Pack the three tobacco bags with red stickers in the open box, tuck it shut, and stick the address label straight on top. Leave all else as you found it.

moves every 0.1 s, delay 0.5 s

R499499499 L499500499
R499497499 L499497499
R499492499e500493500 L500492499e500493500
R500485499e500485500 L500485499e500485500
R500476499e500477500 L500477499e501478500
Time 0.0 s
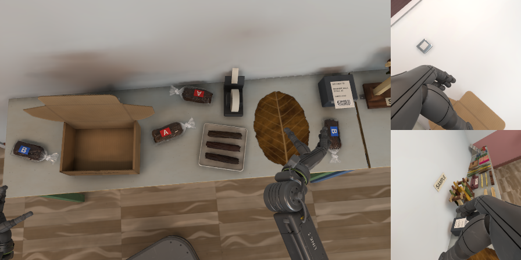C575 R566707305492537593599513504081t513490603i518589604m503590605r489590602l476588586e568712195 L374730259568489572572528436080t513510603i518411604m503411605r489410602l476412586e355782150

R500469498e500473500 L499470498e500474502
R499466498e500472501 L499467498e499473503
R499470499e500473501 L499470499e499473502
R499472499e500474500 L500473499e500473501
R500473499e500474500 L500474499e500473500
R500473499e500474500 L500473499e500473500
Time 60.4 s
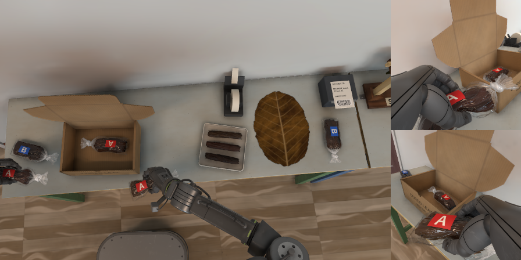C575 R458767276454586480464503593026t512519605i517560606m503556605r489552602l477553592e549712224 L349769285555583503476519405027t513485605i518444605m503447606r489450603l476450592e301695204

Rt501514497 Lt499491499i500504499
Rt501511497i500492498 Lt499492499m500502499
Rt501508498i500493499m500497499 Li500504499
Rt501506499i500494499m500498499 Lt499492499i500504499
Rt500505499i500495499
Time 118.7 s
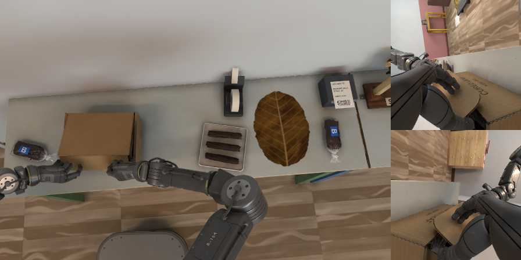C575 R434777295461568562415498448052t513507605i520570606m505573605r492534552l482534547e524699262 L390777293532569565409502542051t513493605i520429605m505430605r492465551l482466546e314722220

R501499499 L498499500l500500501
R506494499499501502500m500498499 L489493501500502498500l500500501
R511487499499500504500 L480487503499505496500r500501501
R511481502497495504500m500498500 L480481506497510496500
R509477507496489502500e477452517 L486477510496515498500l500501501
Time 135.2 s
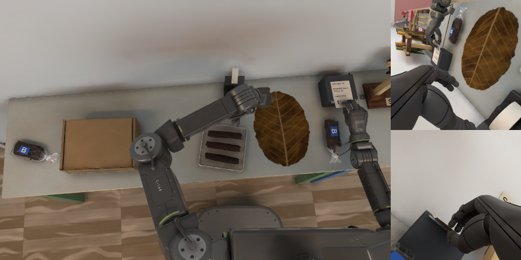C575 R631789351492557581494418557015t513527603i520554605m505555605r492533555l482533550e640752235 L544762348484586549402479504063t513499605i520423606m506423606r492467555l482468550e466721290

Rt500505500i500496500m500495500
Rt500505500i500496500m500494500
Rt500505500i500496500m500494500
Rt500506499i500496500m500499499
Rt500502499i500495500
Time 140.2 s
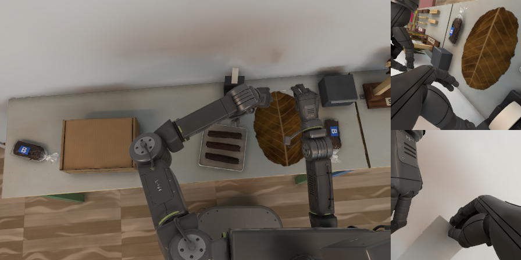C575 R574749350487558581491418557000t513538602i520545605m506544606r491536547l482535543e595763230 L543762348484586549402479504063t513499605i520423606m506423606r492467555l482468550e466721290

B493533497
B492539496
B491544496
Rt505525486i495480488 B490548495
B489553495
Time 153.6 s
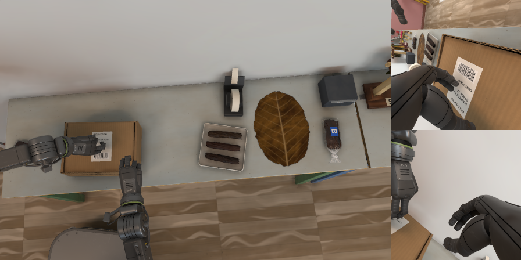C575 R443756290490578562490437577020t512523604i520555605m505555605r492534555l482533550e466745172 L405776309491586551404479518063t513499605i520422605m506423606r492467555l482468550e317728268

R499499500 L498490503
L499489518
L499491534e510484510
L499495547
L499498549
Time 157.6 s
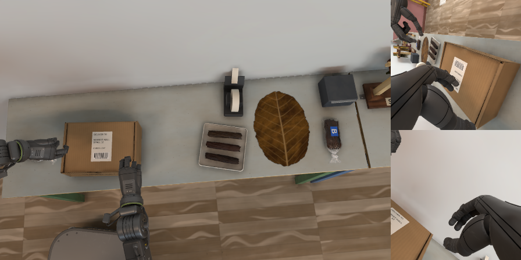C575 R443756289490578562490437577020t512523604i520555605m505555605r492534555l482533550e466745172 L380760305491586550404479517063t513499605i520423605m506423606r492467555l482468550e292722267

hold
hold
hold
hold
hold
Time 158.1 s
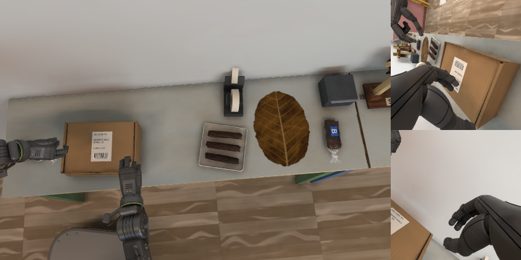C575 R443756289490578562490437577020t512523604i520555605m505555605r492534555l482533550e466745172 L380760305491586550404479517063t513499605i520423605m506423606r492467555l482468550e292722267

done
